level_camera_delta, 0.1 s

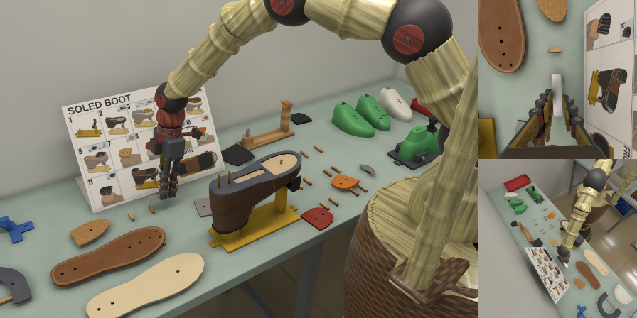R -185 778 989, -11 99 -7, -55 0 84, 17. Base. Camera 835, 1 56 83, 100 -2 0

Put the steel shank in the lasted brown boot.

R522455492501500499494 B500500500
